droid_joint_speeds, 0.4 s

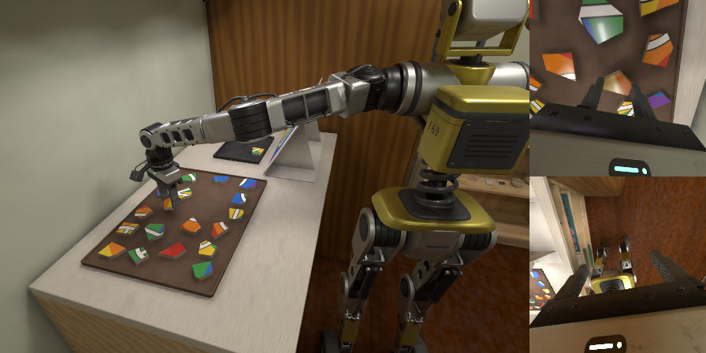R joints 110 34 -66 110 -59 115 -93, 321 -118 1258, 0 0 -100, 0 -100 0, 110. L joints 100 121 -117 54 -84 73 74, 4 747 912, 0 0 -100, 63 78 0, 48. Torso joints 486. Base. Camera -667 423 1441, 84 5 -54, 5 -100 0

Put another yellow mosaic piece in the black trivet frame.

[0.00, 0.00, 0.00, 0.00, 0.00, 0.00, 0.00, 0.00, -0.01, 0.01, 0.03, 0.11, -0.04, 0.01, -0.01, 0.65, -0.001, 0.000, 0.000, 0.000]
